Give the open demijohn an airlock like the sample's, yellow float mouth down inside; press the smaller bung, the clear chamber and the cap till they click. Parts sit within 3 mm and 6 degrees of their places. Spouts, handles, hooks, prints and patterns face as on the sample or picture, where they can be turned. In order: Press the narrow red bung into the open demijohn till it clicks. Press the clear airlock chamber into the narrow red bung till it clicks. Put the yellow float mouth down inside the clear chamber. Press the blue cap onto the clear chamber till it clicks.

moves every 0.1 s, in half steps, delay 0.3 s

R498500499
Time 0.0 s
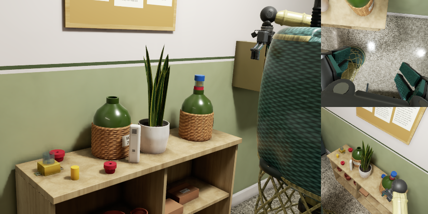C513 R642540717500600500586500551112e756501686

hold
R494500498
R489502500502502501500
R482504502506506500500
R475506504508508501500
R468508505508508503500e483484506
R462510505509508503500e479476505
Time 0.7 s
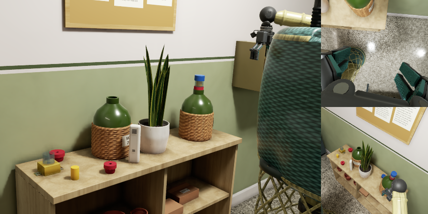C513 R641540718500600501586500550112e756501686

R457512508511510504500e474474507
R452512508513512505500e471474509
R446514508515512506500e467470509
R442516507516514508500e463466508
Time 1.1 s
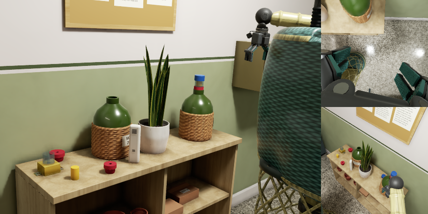C513 R634542719499600507589498545112e752497687

R436518506516514510500e459464508
R432518505517512511500e455462507
R430520504517512513500e453460506
R429520502518514515500e449458505
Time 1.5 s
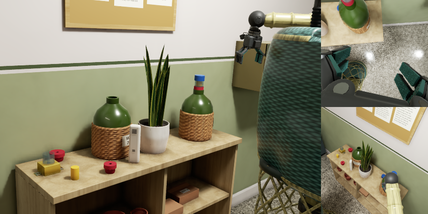C513 R622546721496598518594498535112e744490689

R425520500517512517500e445456503
R425522496517510517500e442454500
R424524493515510518500e439452497
R425524490514508520500e438452494
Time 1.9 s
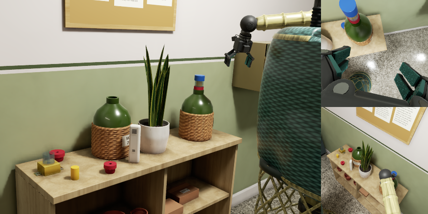C513 R607551722489595531597502526112e734481691

R426526486511506521500e437450492
R428528480509504522500e434450489
R431530475507502522500e433450486
R434530471505500521500e430450481
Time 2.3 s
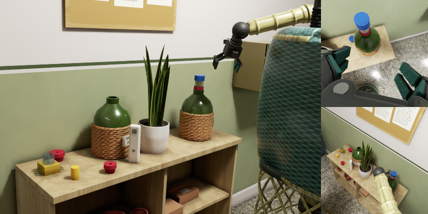C513 R591556721480589541597513520112e720471691

R440534467501498522500e429450478
R448536462497496520500e431452475
R454536458496496518500e427452471
R461540456493496514500e426456469
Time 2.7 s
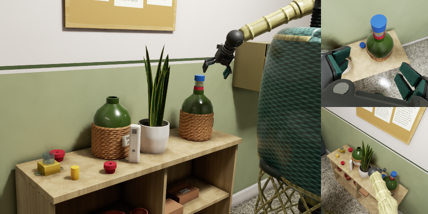C513 R577563716467583545594527519112e704460688

R468542454489496513500e428456465
R477542451486494510500e429458461
R488542451483494506500e430460459
R497542450482496504500e430462457
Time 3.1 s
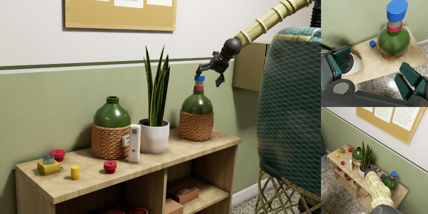C513 R567571707456580541590539520112e689450682

R505542451480498501500e431464456
R513544452480498497500e430468453
R520540456479500494500e433470450
R526536458477500492500e434472448
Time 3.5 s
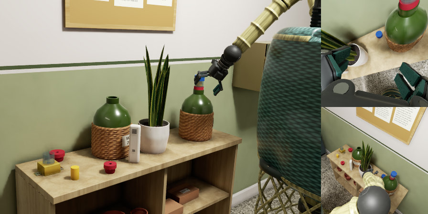C513 R565580696451582529587546517112e674442674

R534534459478502490500e436474449
R537530462479504488500
R540528466481504487500
R541522470482504485500e446484455
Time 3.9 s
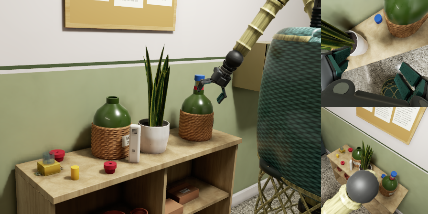C513 R570589687455588516589544510112e660436665

R543520471482506485500e450486456
R545516476485506484500e452488457
R542514479487506484500
R539510480488506485500
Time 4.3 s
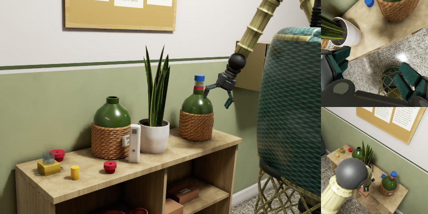C513 R579594680464593504593536501112e649432655

R536508483490508486500e466496466
R533504486491506488500
R529504489491504488500
R524502492493504491500
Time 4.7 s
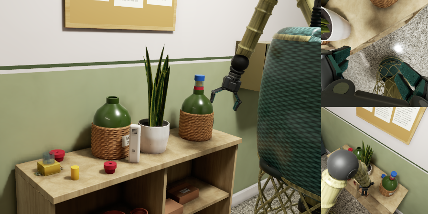C513 R588597675474597497596526493112e640430647

R518502492496504492500e484498486
R511500493498504495500e491498490
R508500496e494500493
Re497500497
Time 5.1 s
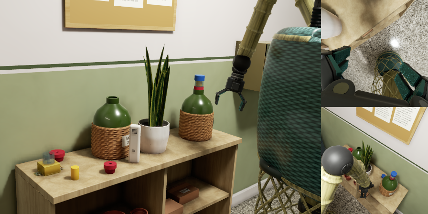C513 R594598673481598492598518488112e635430642

hold
hold
R500500500 B500500502
B500500508
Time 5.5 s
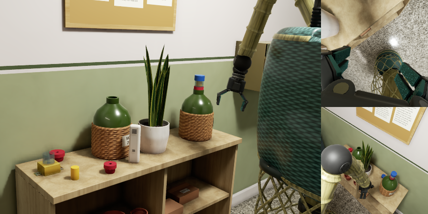C513 R596598673482598492598516486112e634429641

B501500517
B502500527
R496500499 B502500537
R496500499 B502500546
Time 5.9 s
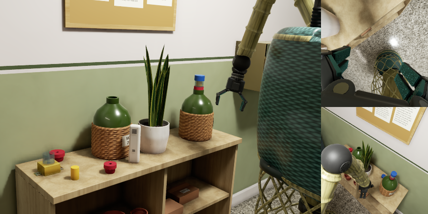C513 R594598672482598492598516488112e633429641

B502500554
B503500561
R496500499501498498500 B504500568
B504500573
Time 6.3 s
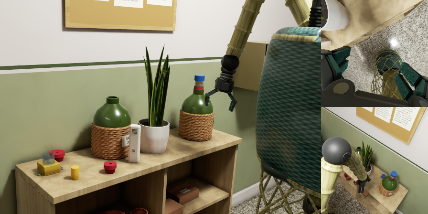C513 R578598666484598490599516499112e623430640

B503500577
B504500580
B504500582
B504500583
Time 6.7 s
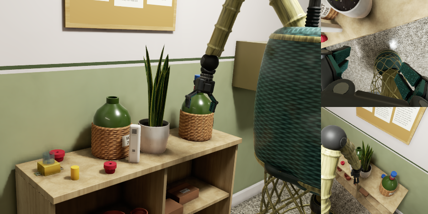C513 R553598651487598487597516520112e602430634

B504500582
B504500580
B504500576
B504500572
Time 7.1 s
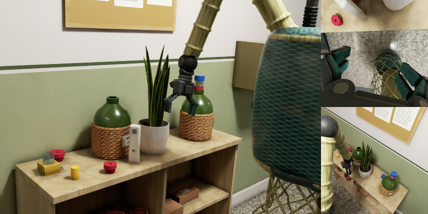C513 R528598628491598484589516543112e580430623

B504500566
B503500560
B503500553
B502500545
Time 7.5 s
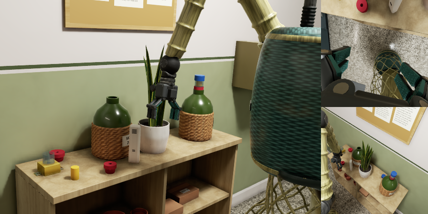C513 R511598601495598482577515562112e562430607

B502500537
R501500503 B501500527
B501500517
R503500503498502499500 B501500508
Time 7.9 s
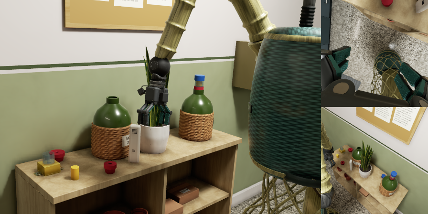C513 R503598581497598482567515573112e552430594

hold
hold
hold
hold
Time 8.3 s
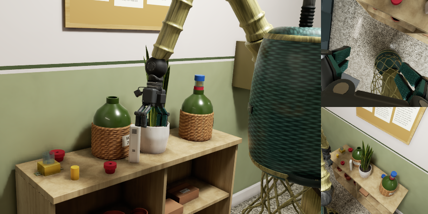C513 R501598576498598481564516575112e549430590

R492504504
R483512513503502499494
R467524526504506499500
R453534536507508498489
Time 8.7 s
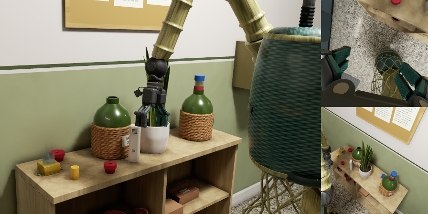C513 R501598576498598481564516575112e549430591

R440542546507510498500
R432548552507510498494
R429552555509510499500
R428552557509512499494
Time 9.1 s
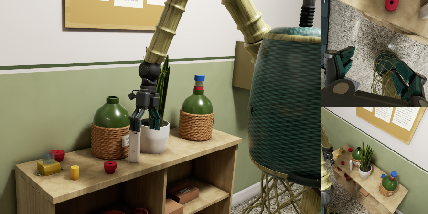C513 R493604582499599485567512573100e543434589

R428550557511512500500
R429550555511510500494
R429552555511510500500
R429556555509512499496
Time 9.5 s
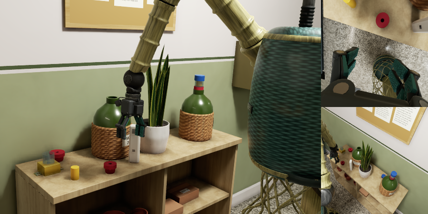C513 R478615594499599490573507567087e529446587

R435566549508510501500
R447574540508508501500
R467578526506506502500
R483572513504504501500
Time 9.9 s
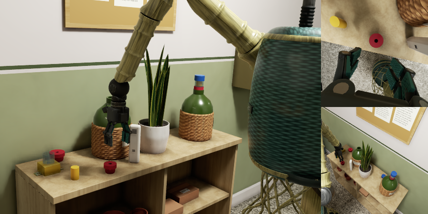C513 R463627606501600497579502562075e517461584

R492552505
R497532501e487526502
R501514498e493512502
Re498504499
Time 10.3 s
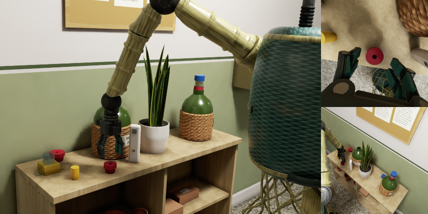C513 R457642611501600500581499559075e507476585

hold
R500500500
hold
hold
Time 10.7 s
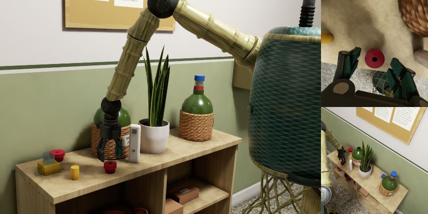C513 R456645611500600500581500559075e505480585

hold
R501500498
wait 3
R503506499
R503516499
R503528497
R503534497
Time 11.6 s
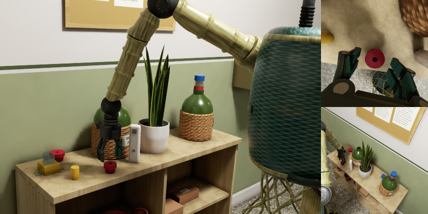C513 R456646611500600500581500559075e505480585

R503530499
R502522501
hold
hold
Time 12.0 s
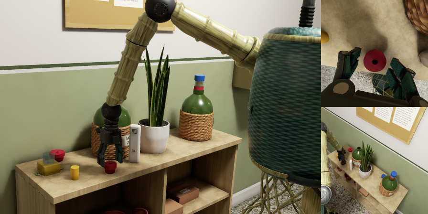C513 R457652611500600500581500559075e503484586

R501500498499500502471
R501500498
hold
hold
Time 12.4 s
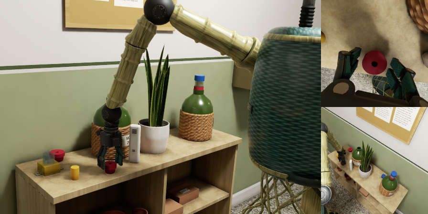C513 R457654611500600500581500559075e502486587

hold
hold
R500486500
R499470502500500500490
R501446504
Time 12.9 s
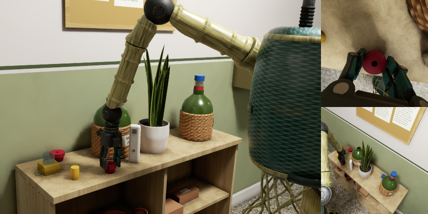C513 R457654611499600500581500559053e502486588

R501426509
R499408521
R498400533e539434493
R498402546
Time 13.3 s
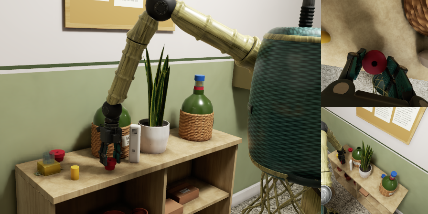C513 R457648611499600500581501559053e504481587

R496404552501500498500
R496406556
R496406556
R497404554
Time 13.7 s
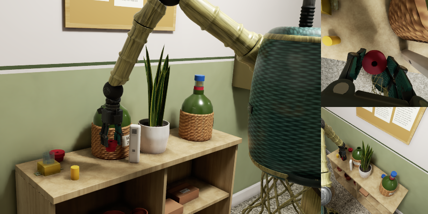C513 R457627618499600500581501559053e512467587

R495404554
R495404556
R493406555
R493406555e533466510
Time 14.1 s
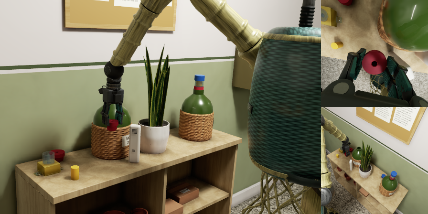C513 R456607630500600500581500559053e521455590

R494408557e529470513
R494416564e523476523
R490424573e517482536
R488440581e508492543
